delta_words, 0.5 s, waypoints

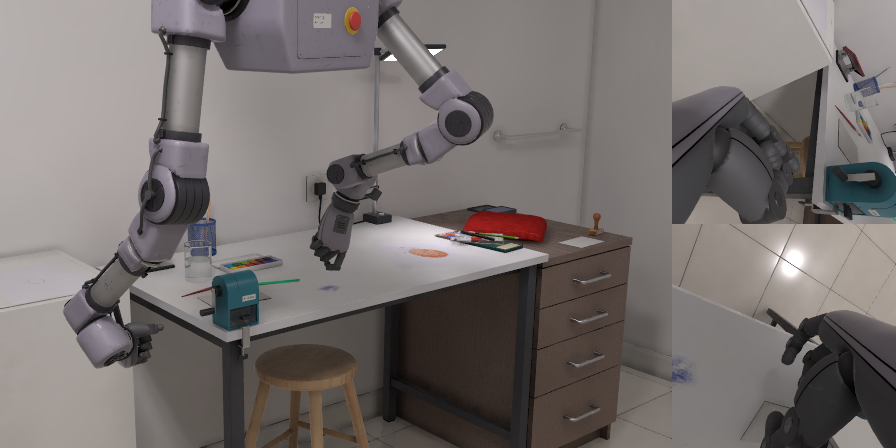R -29 530 2025, -52 58 62, 8 76 -65, 31, tips 15 15 110, 24 79 111, 5 43 74, -11 41 66, -27 38 59. L -350 613 1705, 67 8 74, 68 -46 -57, 0, tips 21 -44 80, 20 -47 125, 5 -44 74, -11 -40 67, -27 -38 59. Base. Camera 660, 0 22 97, 100 -1 0

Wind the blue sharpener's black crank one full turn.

R right 1 ccw 1 tipright 1 open 1t500500500i500501501m500500499r500500500l500500500 L right 0t500500500i500500500m500500502r500500500l500500500 B507423499
